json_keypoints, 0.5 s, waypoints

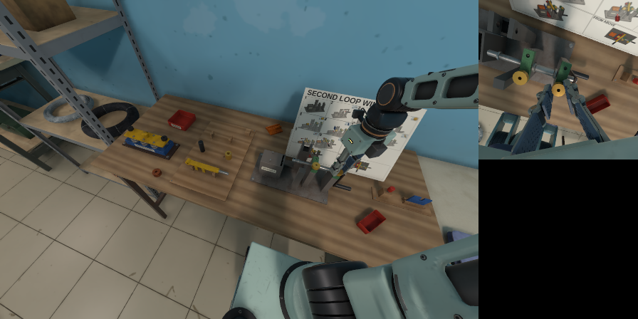R 412 -46 153, 1 0 -100, 56 -83 1, 24. Base. Camera -11 161 642, 56 21 -80, 34 -94 0
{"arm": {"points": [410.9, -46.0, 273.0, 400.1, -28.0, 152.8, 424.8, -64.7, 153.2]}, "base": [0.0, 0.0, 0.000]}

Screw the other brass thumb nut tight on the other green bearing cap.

{"arm": {"points": [411.5, -46.3, 273.3, 418.2, -37.6, 153.4, 408.2, -55.1, 153.3]}, "base": [-0.1, -0.1, 0.000]}
